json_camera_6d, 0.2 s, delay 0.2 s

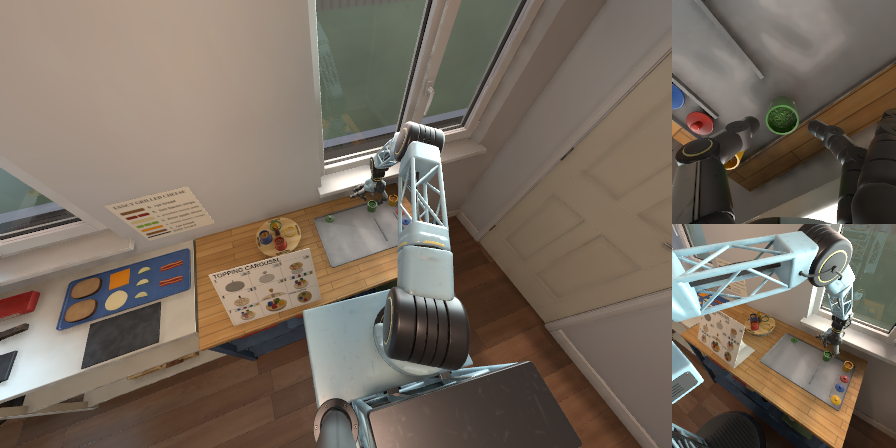R 216 -141 1386, 1 57 82, -93 -30 21, 65, tips 0 -45 176, 30 123 158, 0 43 178, -30 122 159. Base. Camera 1168, 0 -56 -83
{"arm": {"position": [0.216, -0.141, 1.386], "rotation": [-0.366, 0.767, -0.527, -0.931, -0.298, 0.212], "gripper": 0.065, "thumb": [0.000, -0.045, 0.176], "index": [0.030, 0.123, 0.158], "middle": [0.000, 0.043, 0.178], "ring": [-0.030, 0.122, 0.159]}, "base": [0.000, 0.000, 0.000]}

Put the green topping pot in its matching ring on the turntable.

{"arm": {"position": [0.220, -0.147, 1.389], "rotation": [-0.383, 0.767, -0.515, -0.924, -0.314, 0.220], "gripper": 0.066, "thumb": [0.000, -0.046, 0.176], "index": [0.030, 0.125, 0.157], "middle": [0.000, 0.043, 0.178], "ring": [-0.030, 0.127, 0.155]}, "base": [0.000, 0.000, 0.000]}
